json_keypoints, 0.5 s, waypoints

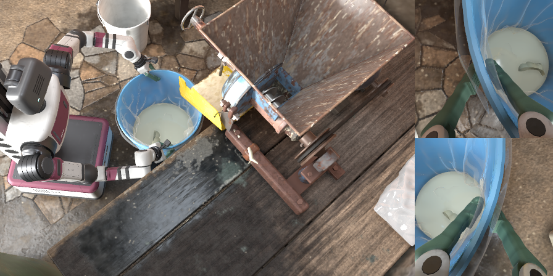R 533 35 328, 50 48 -71, 47 -85 -25, 4. L 426 402 328, 62 -17 -76, 5 -97 26, 5. Camera 593 -555 2141, 6 34 -94, 99 8 9
{"right": {"points": [472.1, -23.2, 413.5, 527.0, 45.1, 330.7, 538.1, 24.9, 324.8]}, "left": {"points": [351.7, 423.1, 419.4, 427.0, 390.4, 331.0, 425.8, 414.3, 324.6]}}

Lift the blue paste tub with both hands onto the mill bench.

{"right": {"points": [361.5, -122.8, 488.0, 431.2, -65.0, 408.6, 437.6, -83.5, 403.3]}, "left": {"points": [313.8, 342.3, 492.7, 386.1, 300.1, 406.1, 388.3, 319.3, 400.9]}}
